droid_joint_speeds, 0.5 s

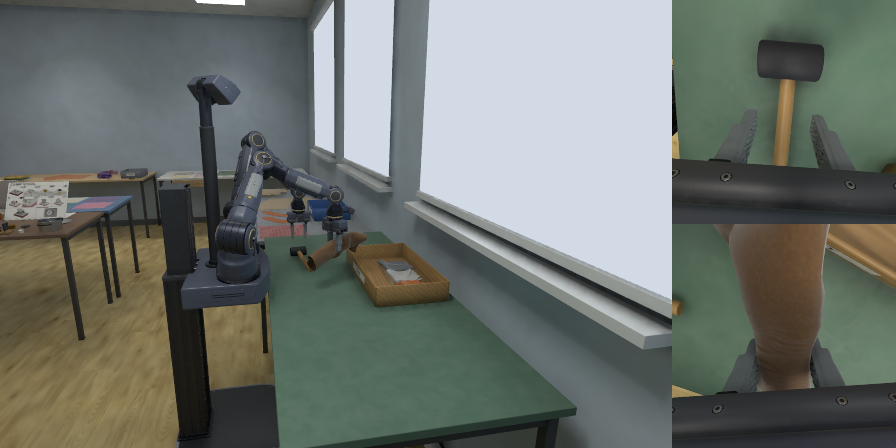R joints -71 69 -70 92 -133 -68 -36, 450 11 170, 0 0 -100, 51 -86 0, 41. L joints 38 16 11 119 -33 41 -87, 338 381 122, 0 0 -100, 99 11 0, 51. Torso joints 595. Base. Camera 144 -1588 688, 19 95 -25, 98 -19 0

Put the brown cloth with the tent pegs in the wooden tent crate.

[0.23, -0.07, 0.08, -0.23, -0.14, -0.04, -0.46, 0.67, 0.00, 0.00, 0.00, 0.00, 0.00, 0.00, 0.00, 0.53, 0.000, 0.000, 0.000, 0.000]
